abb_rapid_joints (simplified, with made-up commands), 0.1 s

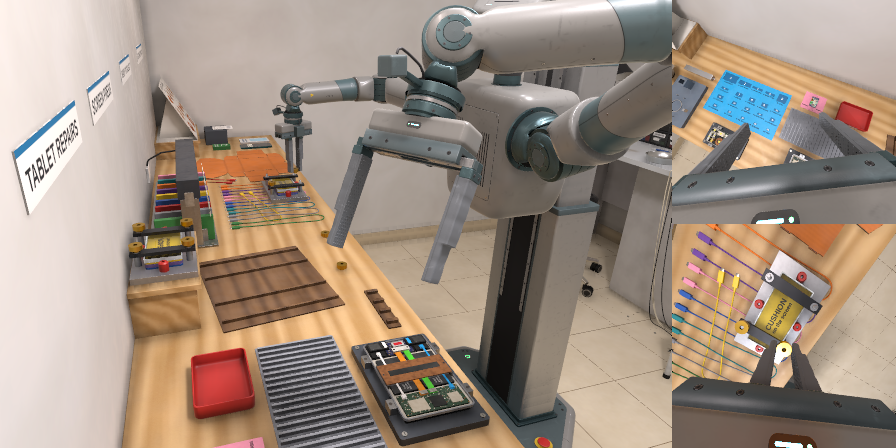R joints 75 94 -78 97 -89 87 -109, 415 -679 852, 0 1 -100, -92 -39 0, 27. L joints -12 123 19 108 -84 69 -117, 576 538 1104, 41 25 -88, 52 -85 0, 128. Torso joints 607. Base. Camera 783 1025 1361, -27 -88 -39, -96 29 1
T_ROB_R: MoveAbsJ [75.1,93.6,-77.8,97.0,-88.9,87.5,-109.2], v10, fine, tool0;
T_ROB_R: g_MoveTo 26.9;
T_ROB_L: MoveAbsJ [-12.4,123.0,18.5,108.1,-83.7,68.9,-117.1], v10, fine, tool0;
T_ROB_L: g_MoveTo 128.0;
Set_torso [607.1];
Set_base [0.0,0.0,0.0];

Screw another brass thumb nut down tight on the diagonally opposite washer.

T_ROB_R: MoveAbsJ [74.2,94.0,-77.2,87.9,-88.9,86.9,-122.8], v400, fine, tool0;
T_ROB_R: g_MoveTo 17.1;
Set_base [0.0,0.1,0.0];
